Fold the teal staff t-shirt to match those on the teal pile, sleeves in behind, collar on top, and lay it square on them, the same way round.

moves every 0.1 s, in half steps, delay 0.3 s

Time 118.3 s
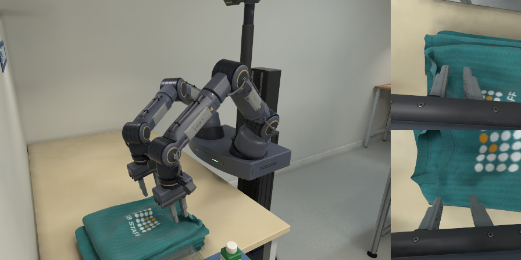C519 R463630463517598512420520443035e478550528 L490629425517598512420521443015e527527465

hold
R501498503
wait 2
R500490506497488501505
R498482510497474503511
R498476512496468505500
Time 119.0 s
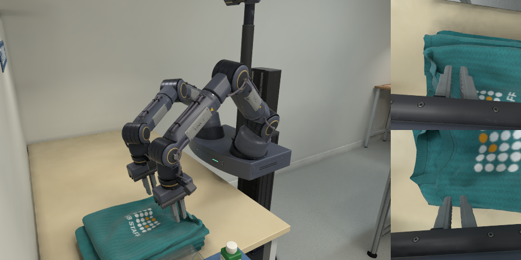C519 R463630463516598512420520443012e478551528 L490630425516598512420520443012e527528464

R499476513496466505517
R499472514494466504500
R499470514494466504506
R499468514496466505500
R502468516496466505505
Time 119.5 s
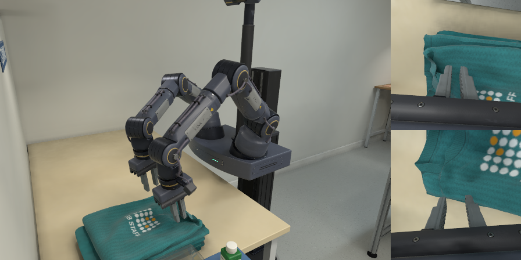C519 R462626465510599512436516425029e479546529 L490630425516598512420520443012e527528464

R502466518496468505500
R503464520496468505506
R503462520496466505500
R505460521496466505506
R504460523496468505500 L499500504498502499500
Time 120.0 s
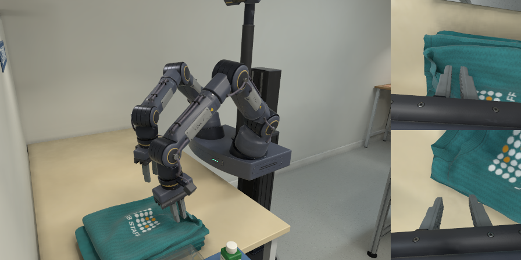C519 R462617469503599510460510409046e481536534 L490630425516598512420520443012e527528464

R506460524496468505506 L496502505498504499500
R510460525497466503500 L495502509500504500500
R512460524497468503505 L495502509500504500500
R511460526494468504500 L496504509500504500500
R511458528494466504506 L496506509500504500500
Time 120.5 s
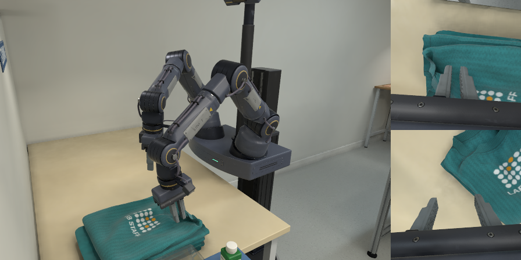C519 R463609473496600507486506401059e482525542 L489630425517598511420520444012e526528464

R513460528496468505500 L495506509500504500500
R515460527496468505506 L493508508500504500500
R517460528496466505500 L495508509500504500500
R516462530496466505506 L496508509500504500500
R517464528496468505500 L496510509500504500500
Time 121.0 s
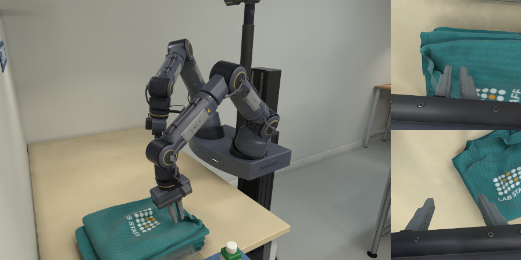C519 R466597480491600500519502402075e483514552 L488632427518598511417521448012e525529465

R517464528497468503506 L495510509499504502500
R519466529497466503500 L495510507499504502500
R519466529496468505505 L498510506498504499500
R518470526496468505500 L498512506
R518470524496466505506 L499512504500504500500
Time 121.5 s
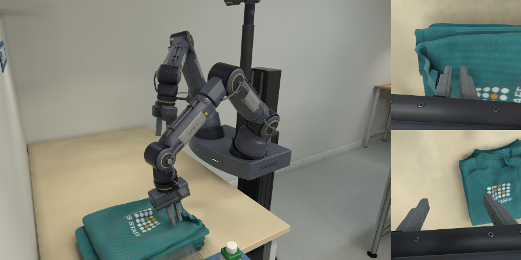C519 R471588486488599493548499412087e485506564 L486635429517598510415520451012e523530465

R518474524496468505500 L499510504
R519474522496468505506 L501510503500504500500
R517476522497468503500 L500508504500504500500
R515478521497466503506 L501508503500504500500
R514480518494468504500 L499508502
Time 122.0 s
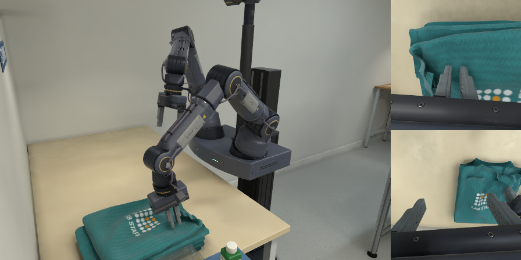C519 R475581493487598485571499430104e485501576 L486638429518598510414521453012e522532464

R513484516496470505500 L499506502
R508490512497480503500
L501500503
hold
hold
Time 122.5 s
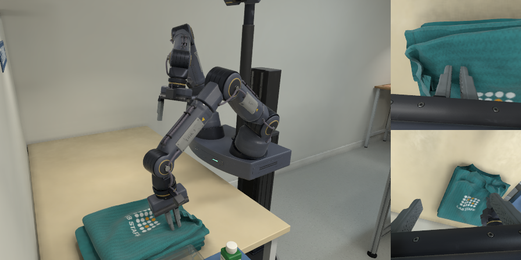C519 R479576497489597478588500453110e485499585 L486641430519598509413521455012e521533464

hold
R501498503 L501502503
L501504503
hold
L499500502
hold
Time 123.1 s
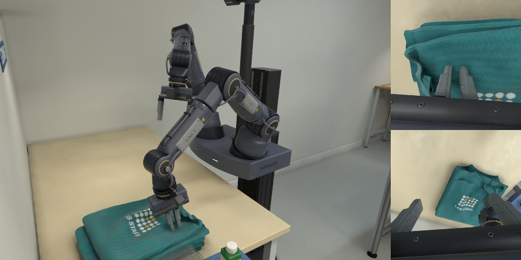C519 R479576497489597478589500454110e484499586 L486641430518598509413521455012e521533464

L501500503
hold
L501500503
hold
L501500503
L501500503
hold
L501500503
hold
L501500503
hold
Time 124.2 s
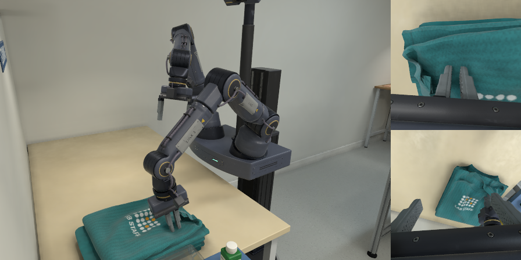C519 R479576497489597478589500454110e484499586 L486642430518598509413521455012e521534463

hold
hold
L501500503
hold
L501502503
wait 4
L503500503500500500507
L507498505
L509498505500500500513
L510498508
L507500505500500500508
L509500505
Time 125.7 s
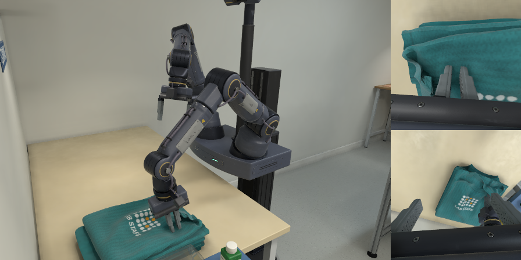C519 R479576497489597478589500454110e484499586 L486642430518598509413520455016e521534463

L507498505500500500507
L509498505
L507498505500500500508
L509500505499500502500
L509500505497500503507
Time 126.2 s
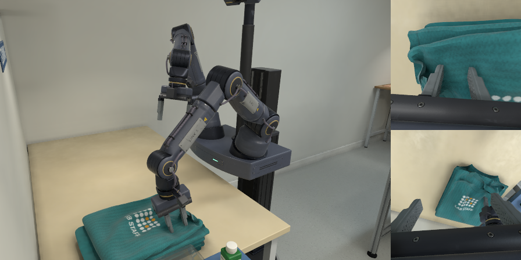C519 R479576497489597478589500454110e484499586 L488642431518598509413520455038e522532464

L510500506496500505500
L509498505498502506507
L509500505498502506500
L509500505499500504507
L509500505497500503500
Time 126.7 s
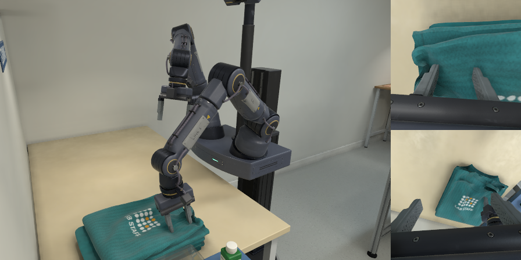C519 R479576497489597478589500454110e484499586 L490642432516598508413518454053e524530464

L509498505497500503507
L509498505499500502500
L509498505499500502507
L509500505499500502500
L509500505499500504508
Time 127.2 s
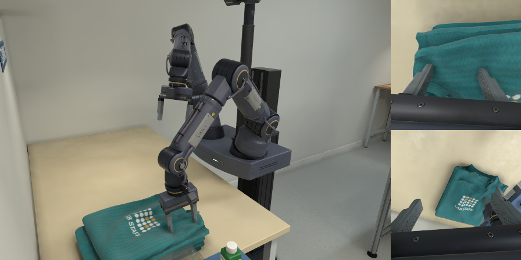C519 R479576497489597478589500454110e484499586 L492642433512599505412513455072e527527465

L509500505
L509498505499500502507
L509498505
L509498505497500501507
L508500507
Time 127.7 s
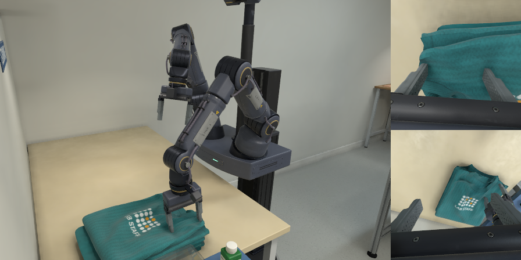C519 R479576497489597478589500454110e484499586 L494642434509599505411510455088e529525465

L508500507499500502507
L509500505
L507498505
hold
hold
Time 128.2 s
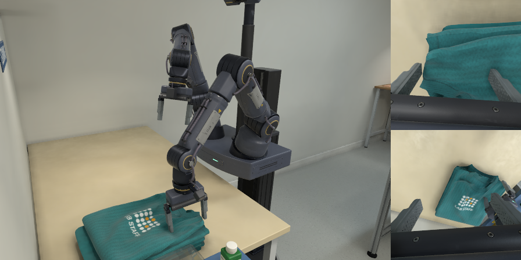C519 R479576497489597478589500454110e484499586 L496642435508600503411509455108e530524465

L501500503
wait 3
L501484503499498504500
L502468501496498505500
L500456500496498505500
L498452499496498505500
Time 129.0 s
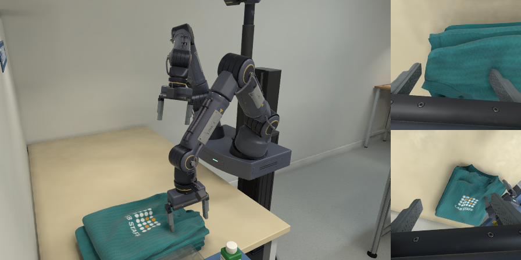C519 R479576497489597478589500454110e484499586 L496642435508600504411508455109e531523465

L499448497497498507500
L500444496497498507500
L500440494495498507500
L498436493495498507500
L501436492496498505500
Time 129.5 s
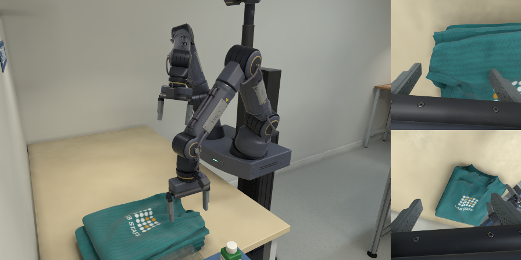C519 R479576497489597478589500454110e484499586 L496631435502600500412502453108e537516469

L500436489496498505500
L499436487498498506500
L499438485497498507500
L501440481495498507500
L501444481495498507500
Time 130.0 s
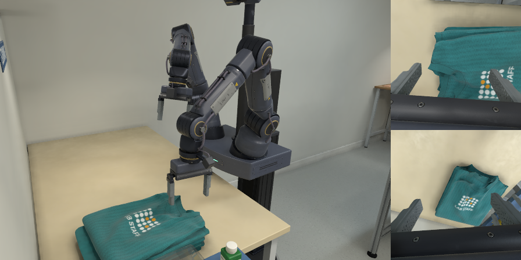C519 R479576497489597478589500454110e484499586 L496616432497600497413496451108e546509474

L500446478495496507500
L502450479498496506500
L502454479498498506500
L502458479495498507500
L502464479495498507500
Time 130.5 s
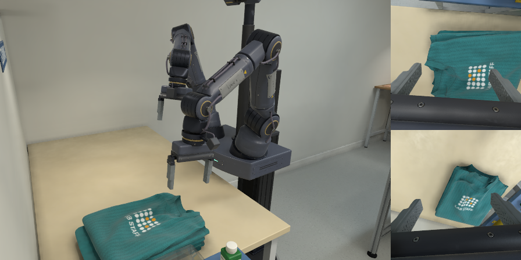C519 R479576497489597478589500454110e484499586 L496601427491599493414489449108e553506477

L501468481495498507500
L500472483495498507500
L499476485496498505500
L501484492499498504500
hold
